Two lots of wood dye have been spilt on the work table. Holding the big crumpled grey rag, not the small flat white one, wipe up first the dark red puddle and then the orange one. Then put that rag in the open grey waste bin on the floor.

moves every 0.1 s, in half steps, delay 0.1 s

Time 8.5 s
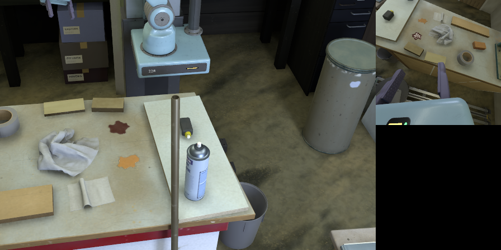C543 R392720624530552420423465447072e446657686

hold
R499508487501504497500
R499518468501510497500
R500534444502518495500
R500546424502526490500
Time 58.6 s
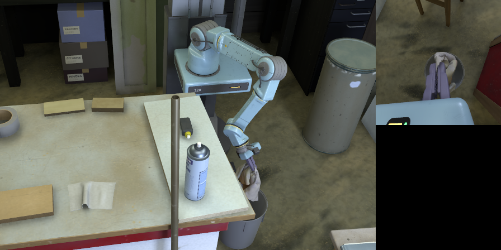C543 R596884595549573452430500429002e599770627

R500540500e500538500
R500540500e500540500
R500536500e500534502
R500528500e500526502
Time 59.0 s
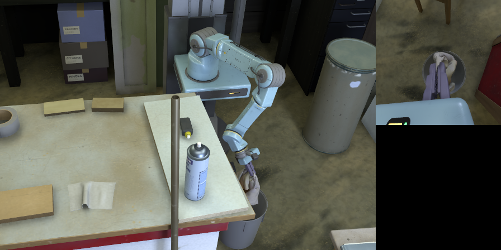C543 R596892595549573452430500429002e599779627

R500514500
R500504500
hold
hold
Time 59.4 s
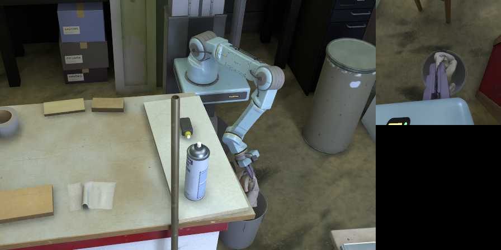C543 R596894595549573452430500429002e599780627

hold
hold
hold
hold
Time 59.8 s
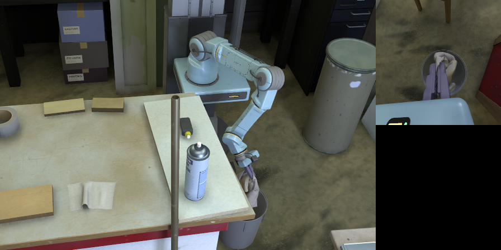C543 R596894595549573452430500429002e599780627

hold
hold
hold
hold
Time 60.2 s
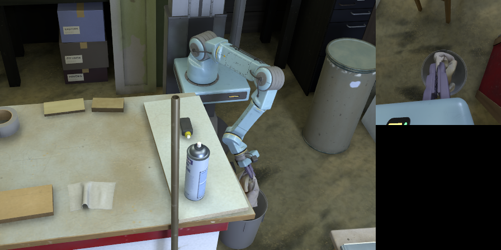C543 R596894595549573452430500429002e599780627

hold
hold
R501526504
R500554508
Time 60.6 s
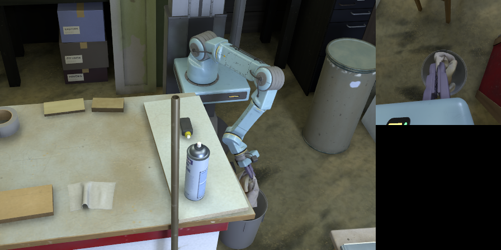C543 R596896596549573452430500429002e599782627

R500580510
R500596510
R502606513
R500606512
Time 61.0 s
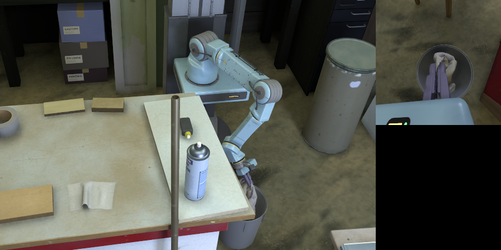C543 R597916598549573452430500429002e599802626

R500600510
R500596508e491592513
R499590504e487584514
R498586502e481580513
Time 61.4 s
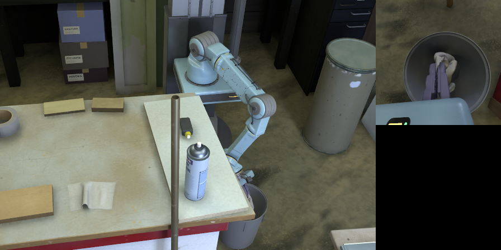C543 R597937600549573452430500428002e597823629

R498570500
R500554502
R500528502
hold
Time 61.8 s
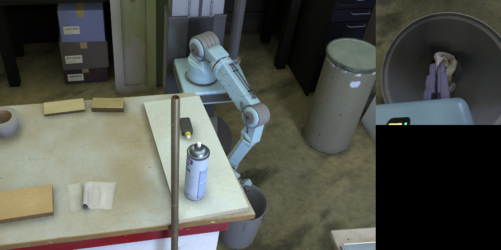C543 R596949600549573452430500429002e593834630

hold
hold
hold
hold
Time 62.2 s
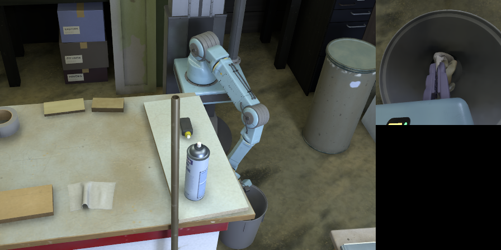C543 R596949600549573452430500429002e593834630

hold
hold
hold
hold
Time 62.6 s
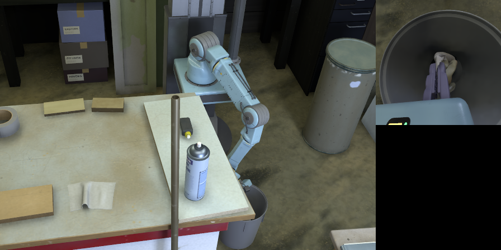C543 R596949600549573452430500429002e593834630

R500500500500500500540
R500500500500500500540
R500500500500500500540
R500500500500500500540
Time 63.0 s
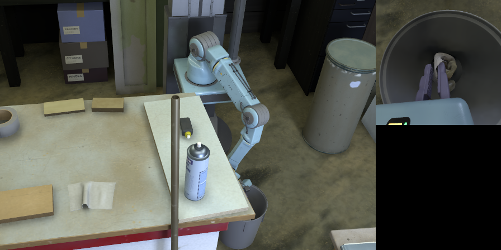C543 R596949600549573452430500429024e593834630

R500500500500500500540
R500500500500500500534
hold
hold
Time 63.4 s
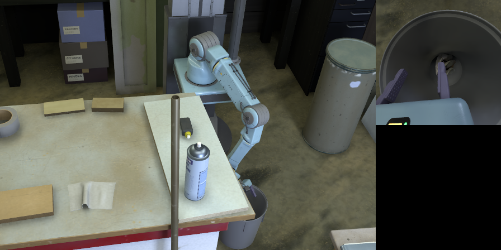C543 R596949600549573452430500429072e593834630

R500490500
R497468504
R493440507
R488414510
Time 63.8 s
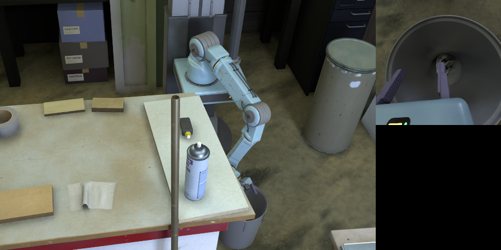C543 R596942600549573452430500429072e595827629

R487400512e528412493
R487394512
R487404512
R490428508
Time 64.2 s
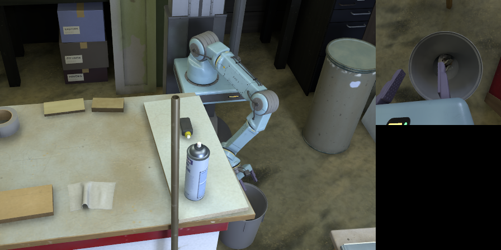C543 R593920603549573452430500429072e600808627

R495456505
R498480502
hold
hold
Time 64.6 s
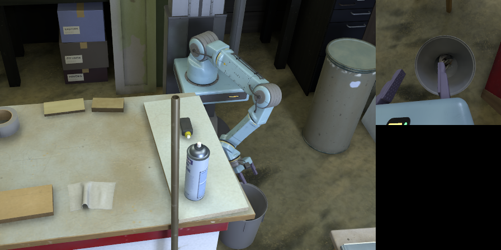C543 R592914604549573452430500429072e600802627

hold
hold
hold
hold
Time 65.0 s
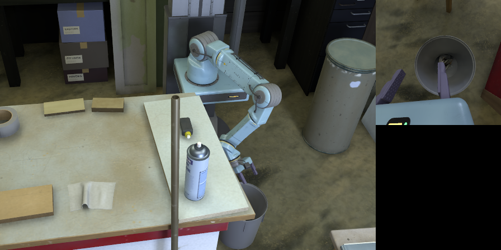C543 R592914604549573452430500429072e600803627

hold
hold
hold
hold
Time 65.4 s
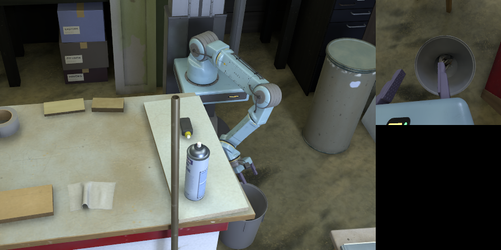C543 R592914604549573452430500429072e600803627

hold
hold
hold
hold
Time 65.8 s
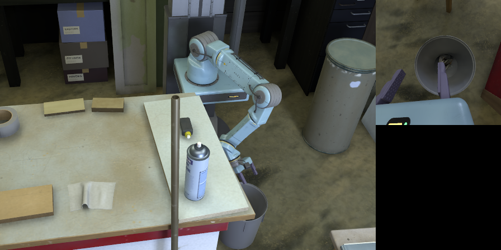C543 R592914604549573452430500429072e600803627

hold
hold
hold
hold
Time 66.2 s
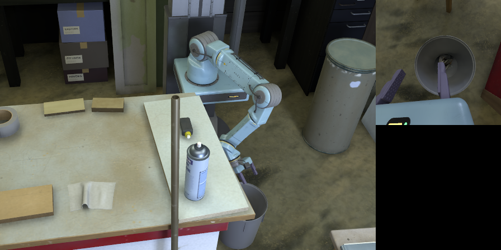C543 R592914604549573452430500429072e600803627

done
